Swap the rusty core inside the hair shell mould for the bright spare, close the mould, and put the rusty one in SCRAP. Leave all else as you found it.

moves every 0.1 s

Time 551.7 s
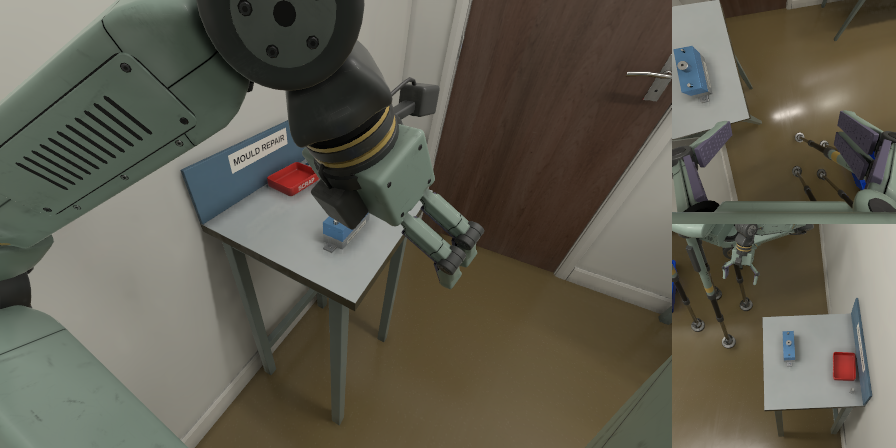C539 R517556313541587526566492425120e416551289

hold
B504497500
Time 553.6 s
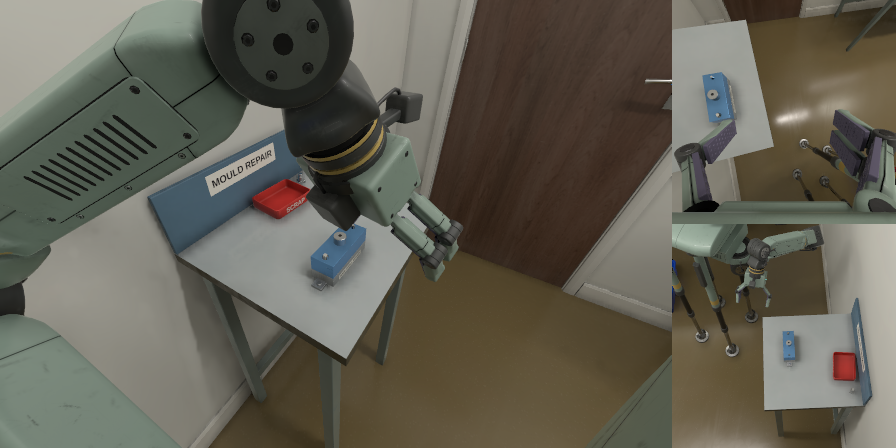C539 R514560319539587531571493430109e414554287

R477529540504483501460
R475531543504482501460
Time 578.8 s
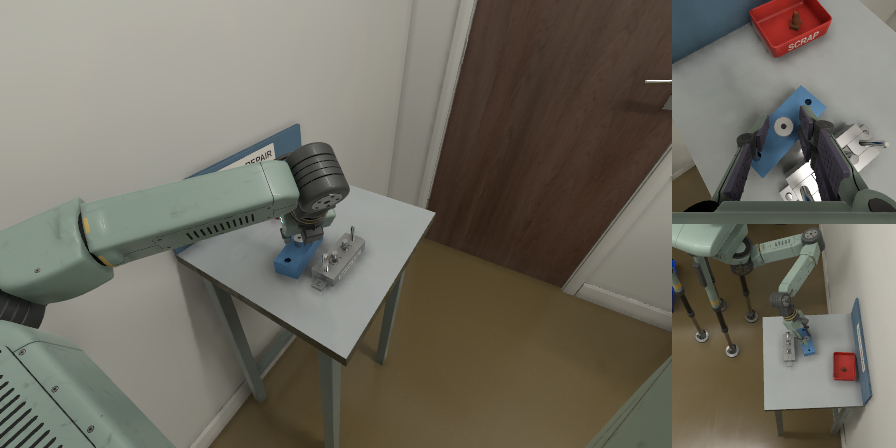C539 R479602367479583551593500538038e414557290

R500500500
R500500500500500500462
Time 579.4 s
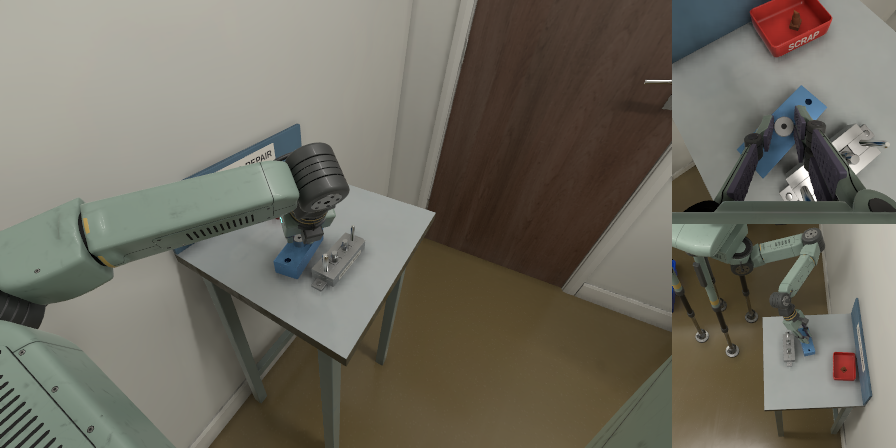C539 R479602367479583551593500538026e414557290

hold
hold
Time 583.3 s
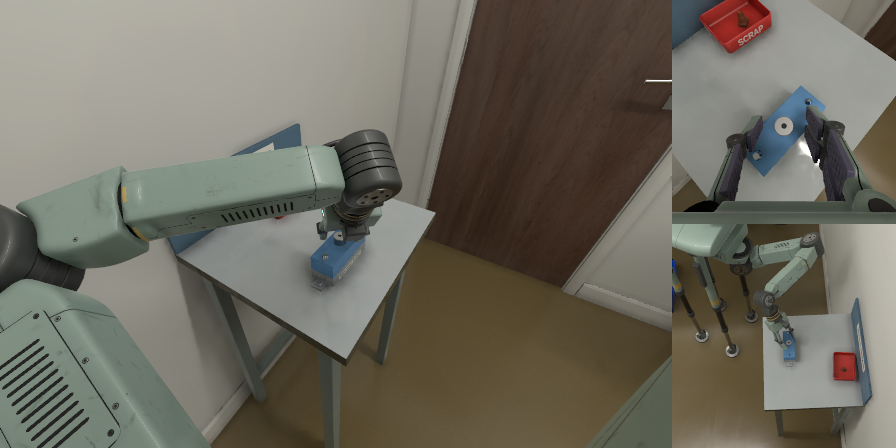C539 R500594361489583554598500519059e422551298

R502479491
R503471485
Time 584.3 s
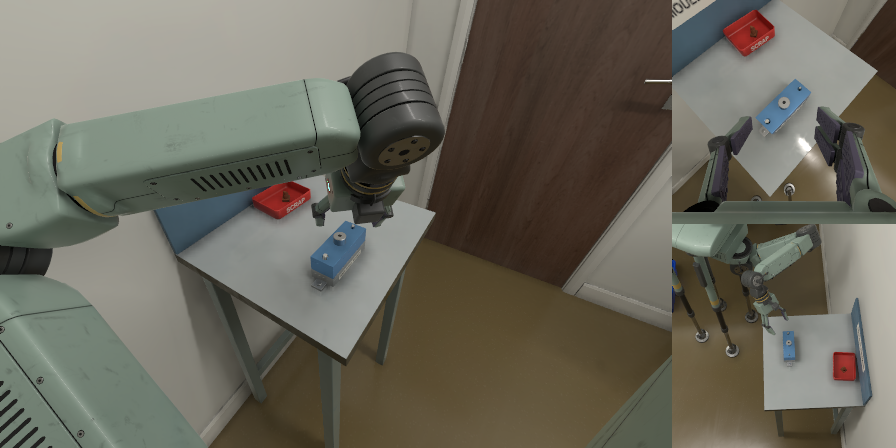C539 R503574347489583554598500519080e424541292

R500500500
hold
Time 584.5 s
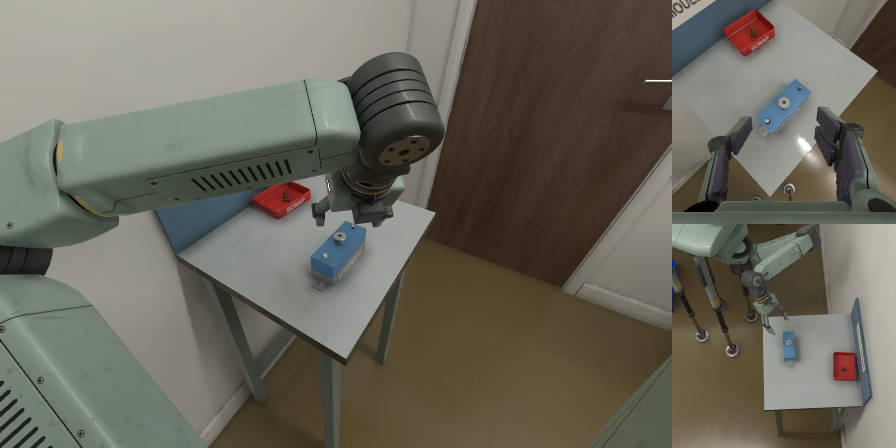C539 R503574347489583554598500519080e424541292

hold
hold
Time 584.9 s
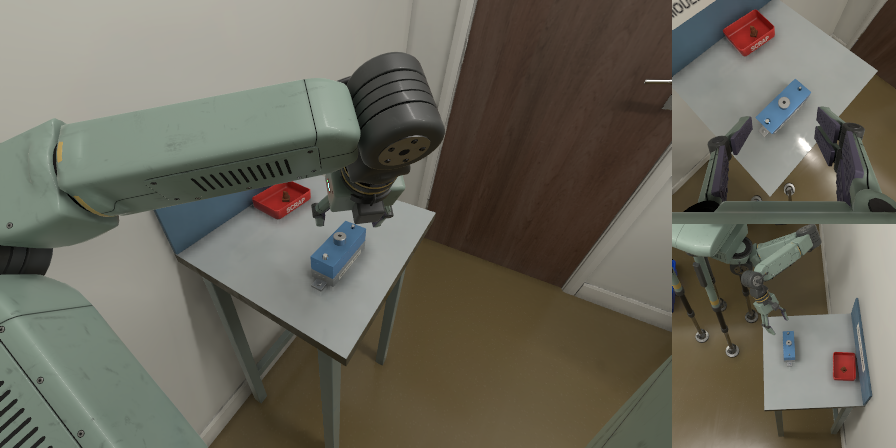C539 R503574347489583554598500519080e424541292

done
